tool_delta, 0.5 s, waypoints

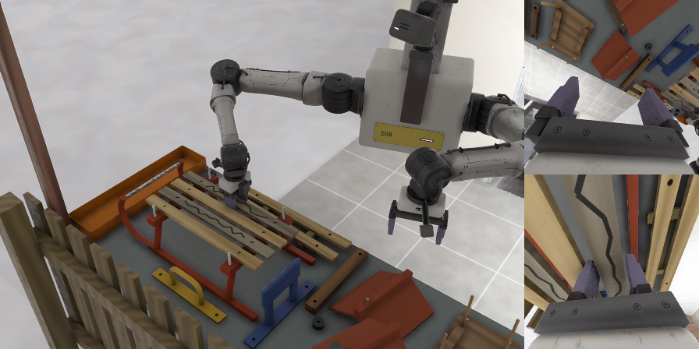R -103 1135 1317, 0 100 -1, 65 0 76, 44. L 330 862 889, 0 100 0, -95 0 32, 94. Base. Camera 1298, -1 62 79, 100 2 0

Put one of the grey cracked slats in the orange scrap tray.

R500500497500500500480 B500500500
